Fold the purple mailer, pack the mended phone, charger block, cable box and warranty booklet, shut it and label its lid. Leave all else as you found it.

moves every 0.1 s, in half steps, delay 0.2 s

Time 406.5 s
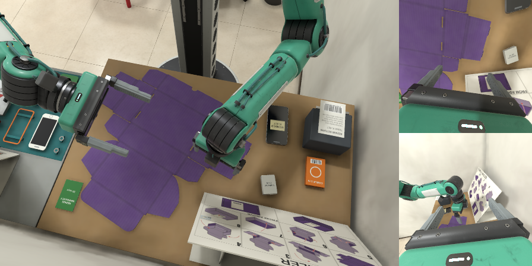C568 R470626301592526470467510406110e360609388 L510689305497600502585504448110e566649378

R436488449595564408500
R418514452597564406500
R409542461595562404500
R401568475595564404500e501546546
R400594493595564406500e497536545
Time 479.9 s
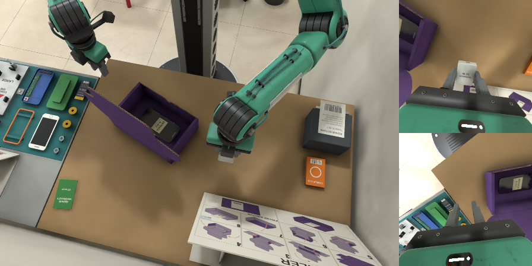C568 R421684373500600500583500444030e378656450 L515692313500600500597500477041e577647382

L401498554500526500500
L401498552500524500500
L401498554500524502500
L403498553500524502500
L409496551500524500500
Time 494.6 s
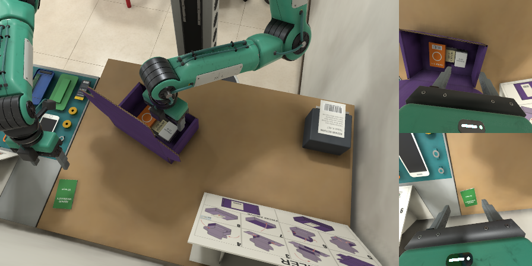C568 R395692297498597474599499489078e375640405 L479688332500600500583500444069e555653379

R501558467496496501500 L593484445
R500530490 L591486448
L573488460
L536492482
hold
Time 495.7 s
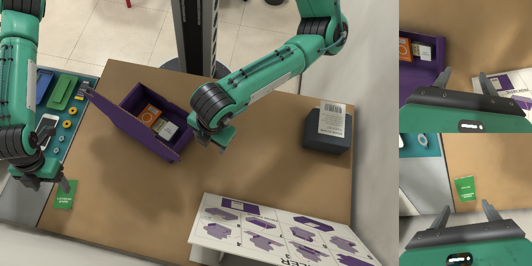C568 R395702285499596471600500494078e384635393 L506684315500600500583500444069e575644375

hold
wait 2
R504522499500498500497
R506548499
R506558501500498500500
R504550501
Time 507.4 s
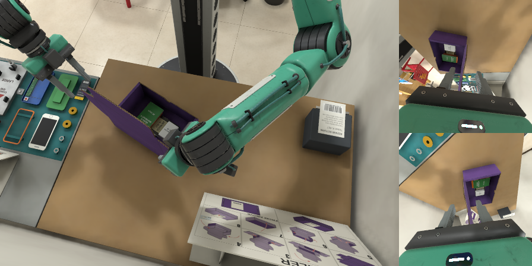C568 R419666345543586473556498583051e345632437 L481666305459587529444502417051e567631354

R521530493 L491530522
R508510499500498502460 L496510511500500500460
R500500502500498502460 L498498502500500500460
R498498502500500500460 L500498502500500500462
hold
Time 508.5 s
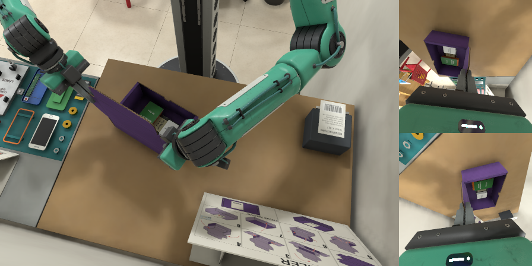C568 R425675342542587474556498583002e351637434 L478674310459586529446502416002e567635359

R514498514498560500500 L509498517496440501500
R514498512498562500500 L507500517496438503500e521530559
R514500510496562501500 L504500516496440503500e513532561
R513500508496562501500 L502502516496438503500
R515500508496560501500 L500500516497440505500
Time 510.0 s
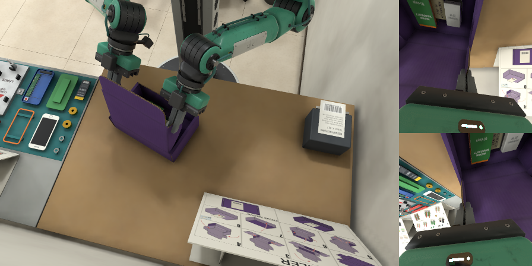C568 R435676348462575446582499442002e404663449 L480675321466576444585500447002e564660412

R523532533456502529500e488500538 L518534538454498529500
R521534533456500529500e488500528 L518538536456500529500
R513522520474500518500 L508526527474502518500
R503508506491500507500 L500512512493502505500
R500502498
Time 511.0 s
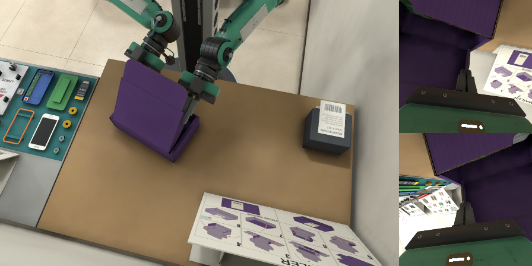C568 R441683356443536426577490436002e404664459 L485682330455535418589508455002e565658449

L501496506502502498524
L517482530500504490500
L533466554497508478500
L531462544494514460500
L521466521492520447500
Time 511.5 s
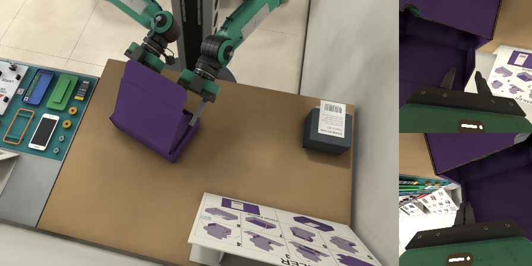C568 R441683356443536426577490437002e404664459 L486682332455538419588506454048e568656449

L514470502491522441500
L510472498493522440500
L508474499493522440500
L508472501493522440500
L508472501493522440500
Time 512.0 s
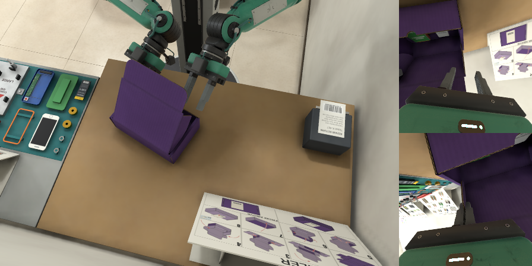C568 R442683356443536426577491436002e404664459 L492673338462551423572464441048e585652438

L506474501493522442500
L502476502493526440500
L497476505495528442500
L489478508498530446500
L478480514500534449500
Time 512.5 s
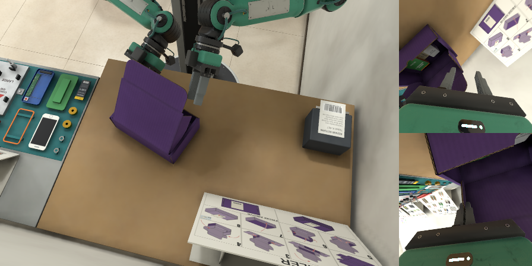C568 R442683356443536426577491437002e404664459 L494667338476562425528431434048e588651419

L460484518505540453500
L447488524512544458500
L431492535514542474500
L420494545513536490500
L413496554513530506500
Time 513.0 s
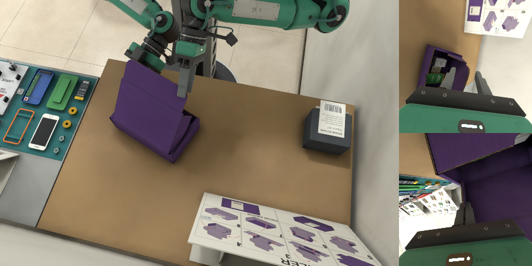C568 R442683356443536426577491437002e404664459 L487662342482572433472431433048e581652400

L421498553513522516500
L451500534508512513500
L484500513503504506460
L498498502500502502460
L500498502500500500460
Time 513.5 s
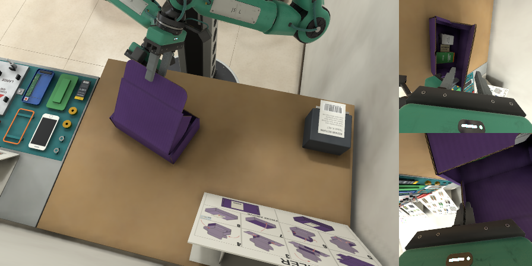C568 R442683356443536426577491437002e404664459 L468662353466578447457437435048e570655396

L500498502500500500473
hold
hold
hold
hold
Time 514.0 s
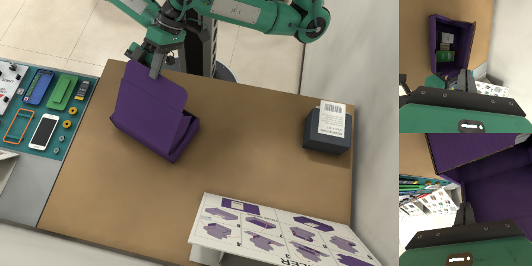C568 R442683356443536426577491437002e404664459 L468662353465578447457437435002e571655396

R498500500500502500522
hold
hold
hold
R505490521504494499500
R517474556510482500500
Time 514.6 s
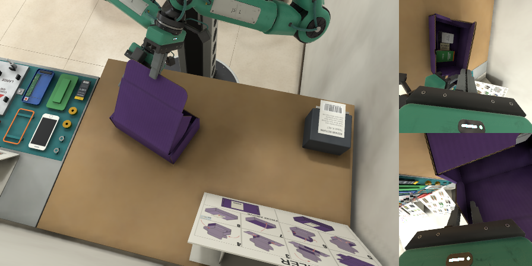C568 R441683355443536426576491436024e405664458 L468662353465577447458437435002e571655396

R507466572522476501500
R477470558538478500500e448486532
R455476533549480503476e446488506 L499502504494500503500
R450482514553478502500e453490487 L501506506481500509500
R457486498551472502500e457492470 L505510507472500516500
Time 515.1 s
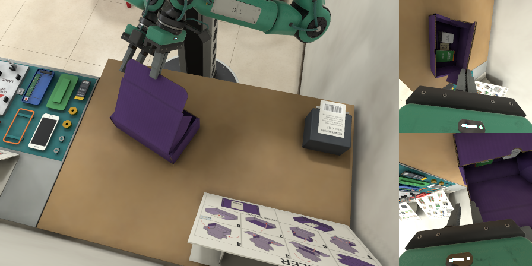C568 R442678367454549426585501447024e397662467 L468662353465577447458437435002e571655396

R465490483549468503500e460492450 L507512509468500517500
R470496464547464503500 L507512509468500517500
R474502451545462501500 L505510507469500519500
R477504445543460502500 L503510508469500519500
R479504443542458500500 L503510508469500519500
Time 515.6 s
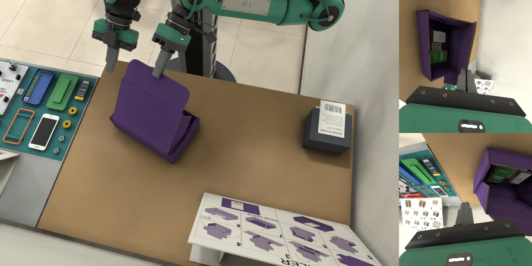C568 R431675365470578446595521477000e385659457 L469664355456559432468419451002e582653406

R485506444540458500500 L503510508469500519500
R491508443538458500500 L503512508469500519500
R501512439536454500500 L503512508469500519500
R510518436534452499500 L503512506469500519500e499500535
R524524434528450498500 L503512504468500517500
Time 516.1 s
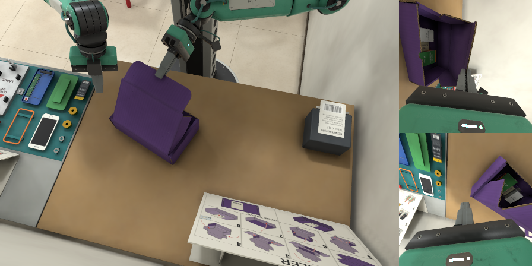C568 R426677349486595471595521522000e379655434 L470668356448530420484405474002e589651420

R540530429524446496500 L500512502468500517500
R550536430519446495500 L500512502469500519500
R554538431516448496500 L500510502469500519500
R551546448512456496500 L498510500469500519500
R544558471508472497500 L498510500469500519500
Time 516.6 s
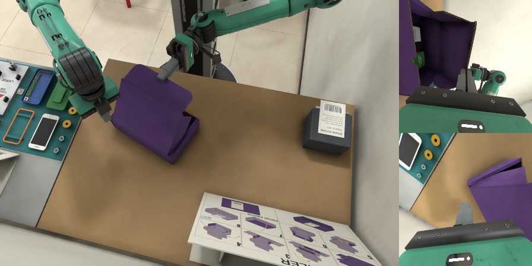C568 R433685330497600493573507568000e384646409 L470672357445498416501400501002e588651424

R533568493504486497500 L496506503476502514500
R528570508 L497502505487502508500
R518554511
R509524509
R501504504
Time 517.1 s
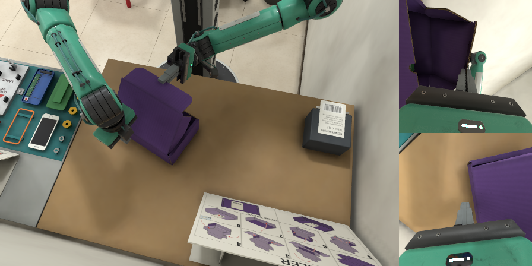C568 R444701322500600501555499583000e394644401 L470674356447473420515404523002e583654417

R498500502
hold
hold
hold
R499494504
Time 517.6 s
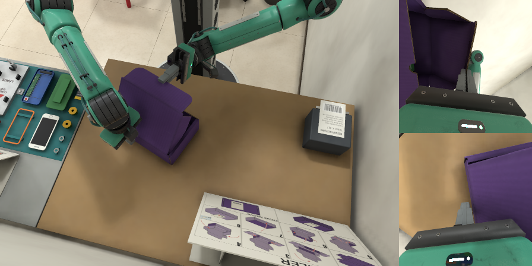C568 R445704323500600500555500583000e395645402 L470674356447473420515404523002e583654417

hold
hold
hold
R506498501500496500500 L499514494515496490512
R512498498500494500500 L498532488531492479522
L498534488539494476500
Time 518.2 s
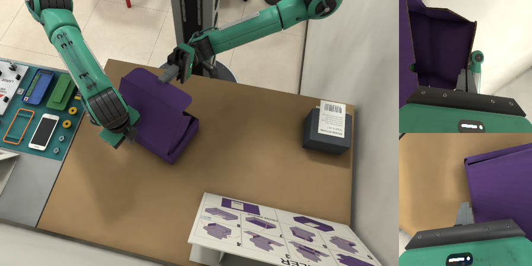C568 R445704323500600500555500583000e395645402 L470674357447473420515404523002e583654417

R502498502 L497530490541498476509
L494526489541500476500
L495522491541500476508e491504520
L495520491541498476500e493504491
R503498504500498500500 L497520494541498476508e494504462
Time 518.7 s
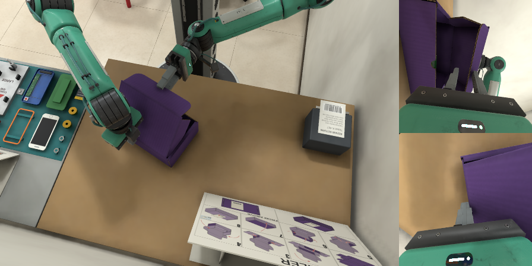C568 R446704323500600500553500585000e396645401 L469682354448512415494401490034e583654428

R500498502495498505500 L500520500539500478500
R500496502487500508500 L503520506539500478507
R500496502481500511500 L505520509537500478500
R500494502477500512500 L508522513533500479500
R500496502476500514500 L508526515526500482503
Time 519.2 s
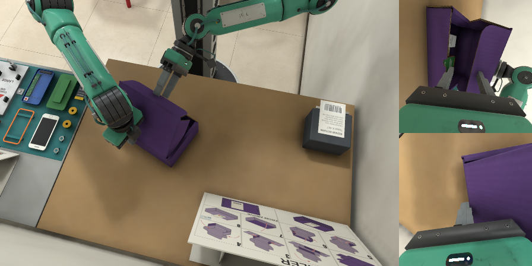C568 R446704323497600495553506585000e395645402 L468687353454550427474414457058e582654421

R498496500474500516500 L506528513516498487500
R498496502472500516500 L505530509509498495500
R498496502474500516500 L503532506
R498498502472500516500 L505532505500500498500
R498496502471500519500 L505530507
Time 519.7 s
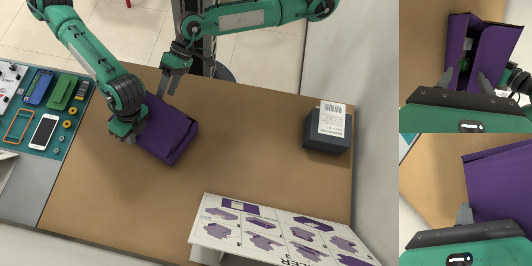C568 R446702322485596475551530581000e393647405 L471694357462569439464428441060e580655416

R498496502469500521500 L505528507
R498496502467500521500 L505524507
R500498502465500520500 L505506507
R501498504463498522500 L508486513
R499498504463498522500e503506508 L524462535
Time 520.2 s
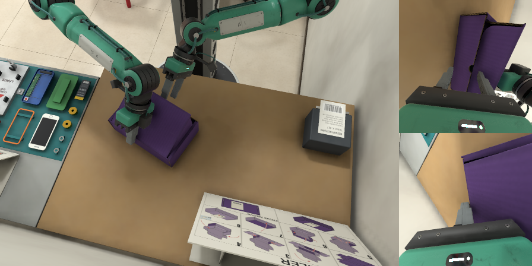C568 R445701321470583453544556570000e393649409 L472702359462570439463428441060e581654418

R499500504465500522500 L543446554494500503470
R498494502467500521500 L565452541485500508500
R501492504469500519500 L579462512476498514500
R501494504472500516500 L585472489468498517500
R500496502476500514500 L584478481467500519500e572436535
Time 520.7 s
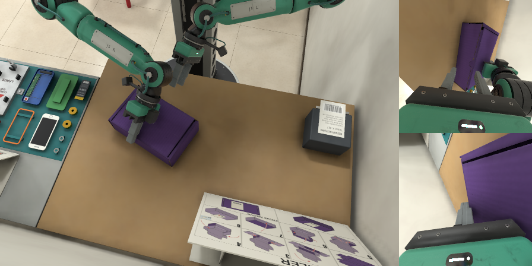C568 R445700321457559431531581550000e394651411 L481693367460566436465425444035e592649425

L584480479467500519500e562438537
R498506502494502501500 L578482478468500517500
R496486501507510483500 L547488487479502511500
R496462503519520465530 L516494498
R499450504520532457500e506500497 L500496502
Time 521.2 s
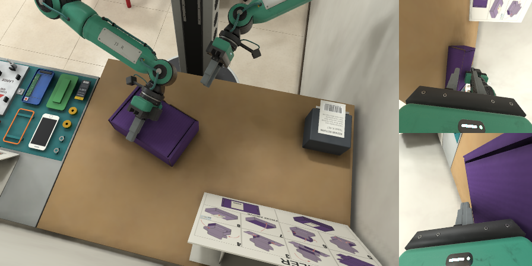C568 R446697321454546424525589539000e395651411 L503687363452538421480407468030e610632435

R502458512515540455500
R502468516514546457500
R505476517514548461500
R505480517513550464500
R505482517513552464500
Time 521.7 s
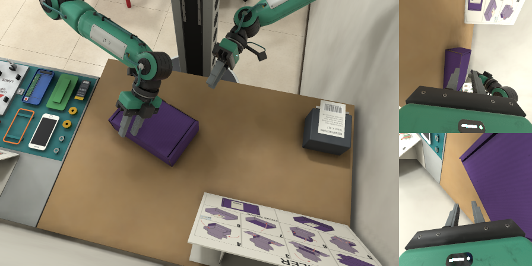C568 R446688323457574447566565537030e399653412 L505686362450534420482406471030e612631436

R505486517513552464500
R505486519511552466500
R505486519511554466500
R505486519511554466500
R505486519513552466500
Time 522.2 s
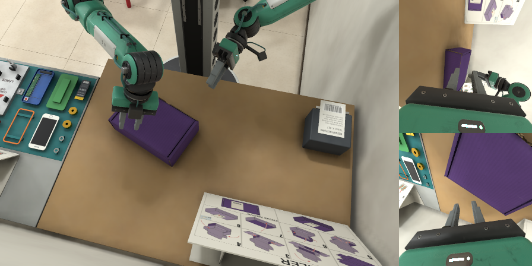C568 R448684327467591475594535504030e413655414 L505686362450534420482406471030e612631436

R503486520513552466500e537500506
R503486518511552466500e514500500
R503488518512548470500e502500500
R502492512507530481500e498500500
R501496506
